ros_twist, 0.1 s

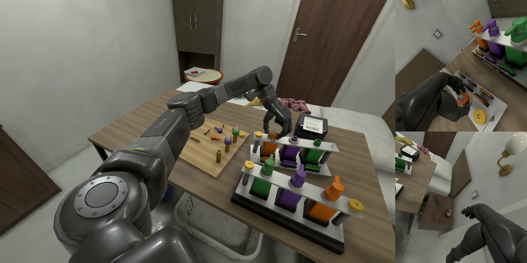R 365 -335 1190, 0 0 -100, 100 0 0, 96, tips 15 -12 123, 21 106 124, 4 106 125, -13 107 122, -28 104 102. L 589 310 980, 0 -1 -100, -28 96 -1, 30, tips 16 -24 124, 24 -68 126, 6 -69 125, -10 -41 58, -22 -41 53. Base. Head 54 37. Camera 62 70 1397, 44 65 -62, 81 -59 -3

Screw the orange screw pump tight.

right_twist: {linear: {x: 0.000, y: 0.000, z: 0.000}, angular: {x: 0.00, y: 0.00, z: 0.00}}
right_gripper: {position: 0.096}
right_thumb: {thumb_x: 0.000, thumb_y: 0.000, thumb_z: 0.000}
right_index: {index_x: 0.000, index_y: 0.000, index_z: 0.000}
right_middle: {middle_x: 0.000, middle_y: 0.000, middle_z: 0.000}
right_ring: {ring_x: 0.000, ring_y: 0.000, ring_z: 0.000}
right_little: {little_x: 0.000, little_y: 0.000, little_z: 0.000}
left_twist: {linear: {x: 0.000, y: 0.000, z: 0.000}, angular: {x: 0.00, y: 0.00, z: 0.00}}
left_gripper: {position: 0.034}
left_thumb: {thumb_x: 0.000, thumb_y: 0.000, thumb_z: 0.000}
left_index: {index_x: 0.000, index_y: -0.015, index_z: -0.001}
left_middle: {middle_x: -0.006, middle_y: -0.018, middle_z: 0.000}
left_ring: {ring_x: 0.000, ring_y: 0.000, ring_z: 0.000}
left_little: {little_x: 0.000, little_y: 0.000, little_z: 0.000}
cmd_vel: {linear: {x: 0.000, y: 0.000}, angular: {z: 0.00}}
head: {pan: 0.00, tilt: 0.00}
